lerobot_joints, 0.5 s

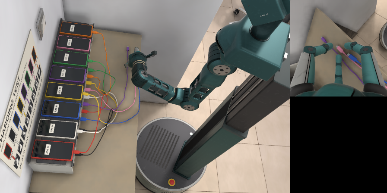R joints -13 -3 116 -74 -81 -115, 437 -113 35, 29 -55 -78, -37 69 -62, 36, tips 0 -26 152, 23 13 152, -23 13 152. Torso joints 663. Base. Camera 205 733 1228, 7 -49 -87, -89 -41 17
{"j1.pos": -13.4, "j2.pos": -3.2, "j3.pos": 115.6, "j4.pos": -73.5, "j5.pos": -81.4, "j6.pos": -115.2, "grip.pos": 24, "thumb_x.pos": 0.0, "thumb_y.pos": -26.3, "thumb_z.pos": 152.3, "index_x.pos": 23.2, "index_y.pos": 13.4, "index_z.pos": 152.5, "middle_x.pos": -22.7, "middle_y.pos": 13.1, "middle_z.pos": 152.4, "t1.pos": 663.3, "forward.pos": 0.0, "left.pos": 0.0, "turn_left.pos": 0.0}

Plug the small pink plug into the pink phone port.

{"j1.pos": -13.3, "j2.pos": -2.7, "j3.pos": 112.3, "j4.pos": -73.9, "j5.pos": -81.5, "j6.pos": -112.4, "grip.pos": 25, "thumb_x.pos": 0.0, "thumb_y.pos": -25.9, "thumb_z.pos": 152.3, "index_x.pos": 22.3, "index_y.pos": 12.9, "index_z.pos": 152.4, "middle_x.pos": -22.6, "middle_y.pos": 13.1, "middle_z.pos": 152.5, "t1.pos": 663.3, "forward.pos": -0.1, "left.pos": 0.0, "turn_left.pos": 0.0}
